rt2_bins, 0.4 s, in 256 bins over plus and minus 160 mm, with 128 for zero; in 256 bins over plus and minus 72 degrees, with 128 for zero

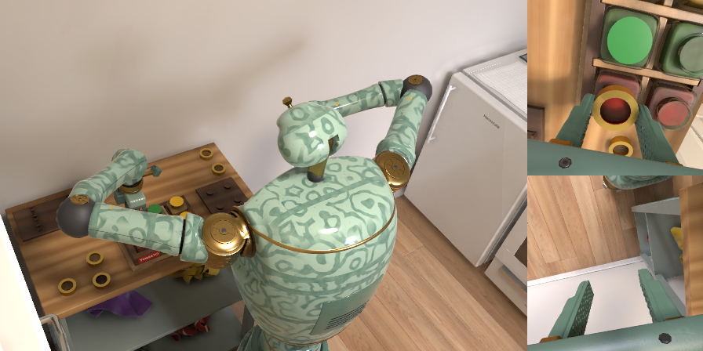R 363 -237 992, 1 1 -100, 0 100 1, 53. L 438 316 954, 1 3 -100, -100 3 0, 47. Base. Camera -609 646 2238, 56 -42 -71, -51 -85 10

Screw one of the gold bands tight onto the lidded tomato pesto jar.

0 128 128 128 128 128 128 133 128 127 124 126 128 128 170 128 128 128
